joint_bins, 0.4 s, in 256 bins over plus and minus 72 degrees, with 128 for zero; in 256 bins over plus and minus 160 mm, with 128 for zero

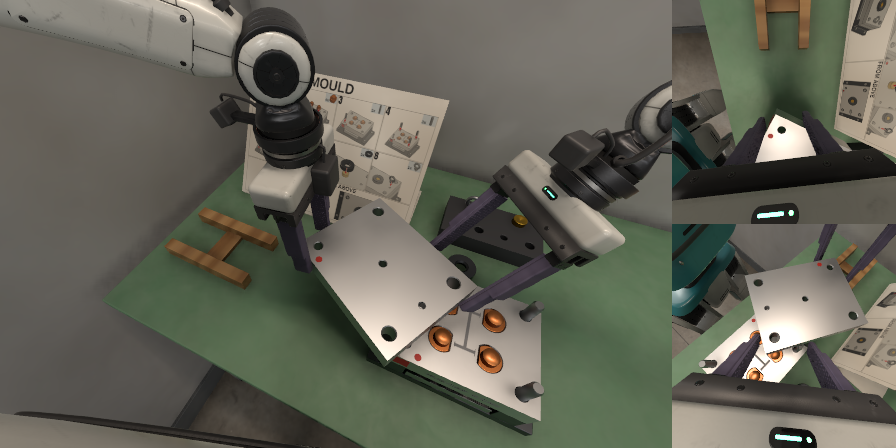R joints 100 59 -101 114 -59 67 -59, 373 -133 169, -16 50 -85, 95 30 0, 88. L joints 121 25 -118 110 115 -66 -29, 398 73 168, -1 -7 -100, 98 -21 0, 68. Torso joints 361. Base. Head 7 50. Camera 148 9 525, 63 7 -77, 12 -99 0

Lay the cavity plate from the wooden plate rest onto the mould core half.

127 132 127 112 138 154 86 161 135 106 130 134 127 140 180 124 129 128 128 128 128 128
